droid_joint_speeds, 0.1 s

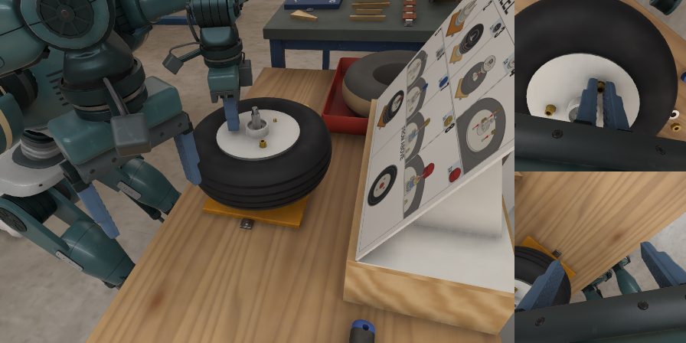R joints 131 53 -114 91 -66 100 -115, 460 -311 255, 1 0 -100, -50 -87 -1, 97. L joints 100 12 -86 90 -80 96 -84, 431 -13 159, 0 0 -100, -31 95 0, 9. Torso joints 260. Base. Camera 685 -541 529, -29 70 -65, 95 30 -10

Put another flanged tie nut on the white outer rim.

[0.00, 0.00, 0.00, -0.01, 0.00, 0.01, 0.00, 0.12, -0.03, -0.02, 0.04, -0.01, -0.02, 0.05, -2.09, 1.00, -0.003, 0.000, 0.000, 0.00]
